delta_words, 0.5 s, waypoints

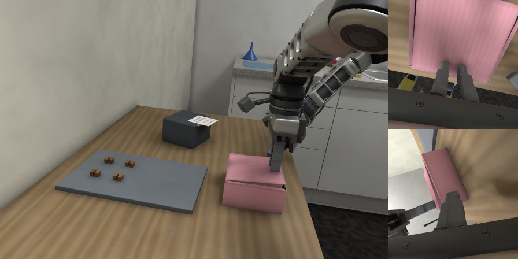R 228 324 739, -56 42 -71, 26 91 33, 0. L 201 294 615, 0 100 0, 15 0 99, 15. Base. Camera 374, 3 35 94, 100 -7 0

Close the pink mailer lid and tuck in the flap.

R right 0 L right 1 down 12
